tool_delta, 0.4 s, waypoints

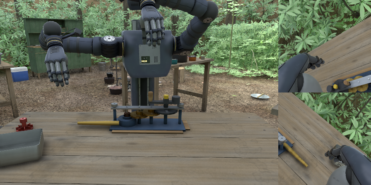R -294 174 825, 16 99 5, 23 1 -97, 96, tips 15 -12 123, 21 106 124, 4 106 125, -13 107 122, -28 104 102. L 32 32 814, 0 100 0, -18 0 98, 96, tips 15 12 123, 21 -106 124, 4 -106 125, -13 -107 122, -28 -104 102. Base. Camera 360, 0 27 96, 100 1 0

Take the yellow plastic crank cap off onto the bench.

R622597527503490480500 L500500500 B500500500
